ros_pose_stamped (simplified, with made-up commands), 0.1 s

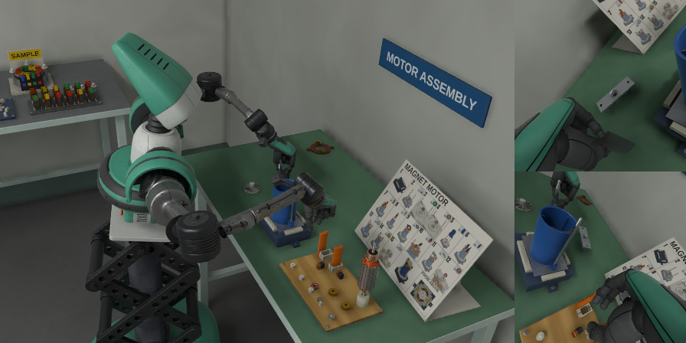R 481 -256 172, 0 0 -100, 64 77 0, 25, tips 15 27 124, 23 67 126, 6 67 126, -10 40 66, -21 39 59. L 472 113 115, 0 1 -100, -99 11 0, 0, tips 15 -39 124, 16 -57 125, 7 -44 64, -9 -41 57, -21 -41 52. Base. Camera 75 -1472 1161, 16 83 -54, 99 -17 3
right_pose: {position: {x: 0.4807, y: -0.2559, z: 0.1715}, orientation: {x: -0.338, y: -0.941, z: -0.002, w: 0.001}}
right_gripper: {position: 0.0246}
right_thumb: {thumb_x: 0.0148, thumb_y: 0.0271, thumb_z: 0.1240}
right_index: {index_x: 0.0233, index_y: 0.0665, index_z: 0.1256}
right_middle: {middle_x: 0.0061, middle_y: 0.0669, middle_z: 0.1257}
right_ring: {ring_x: -0.0096, ring_y: 0.0402, ring_z: 0.0658}
right_little: {little_x: -0.0209, little_y: 0.0392, little_z: 0.0594}
left_pose: {position: {x: 0.4724, y: 0.1130, z: 0.1146}, orientation: {x: -0.666, y: 0.746, z: 0.004, w: 0.003}}
left_gripper: {position: 0.0000}
left_thumb: {thumb_x: 0.0146, thumb_y: -0.0385, thumb_z: 0.1239}
left_index: {index_x: 0.0160, index_y: -0.0568, index_z: 0.1248}
left_middle: {middle_x: 0.0067, middle_y: -0.0444, middle_z: 0.0641}
left_ring: {ring_x: -0.0094, ring_y: -0.0406, ring_z: 0.0573}
left_little: {little_x: -0.0214, little_y: -0.0409, little_z: 0.0518}
base: {forward: 0.0000, left: 0.0000, turn_left: 0.000}

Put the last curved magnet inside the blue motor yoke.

right_pose: {position: {x: 0.4805, y: -0.2560, z: 0.1716}, orientation: {x: -0.339, y: -0.941, z: -0.002, w: 0.000}}
right_thumb: {thumb_x: 0.0150, thumb_y: 0.0270, thumb_z: 0.1240}
right_index: {index_x: 0.0233, index_y: 0.0669, index_z: 0.1256}
right_middle: {middle_x: 0.0062, middle_y: 0.0668, middle_z: 0.1257}
right_ring: {ring_x: -0.0097, ring_y: 0.0402, ring_z: 0.0659}
right_little: {little_x: -0.0214, little_y: 0.0392, little_z: 0.0587}
left_pose: {position: {x: 0.4726, y: 0.1130, z: 0.1482}, orientation: {x: -0.642, y: 0.766, z: 0.004, w: 0.003}}
left_gripper: {position: 0.0004}
left_thumb: {thumb_x: 0.0191, thumb_y: -0.0676, thumb_z: 0.1097}
left_index: {index_x: 0.0218, index_y: -0.0298, index_z: 0.1107}
left_middle: {middle_x: 0.0067, middle_y: -0.0451, middle_z: 0.0634}
left_ring: {ring_x: -0.0104, ring_y: -0.0415, ring_z: 0.0564}
left_little: {little_x: -0.0211, little_y: -0.0408, little_z: 0.0517}
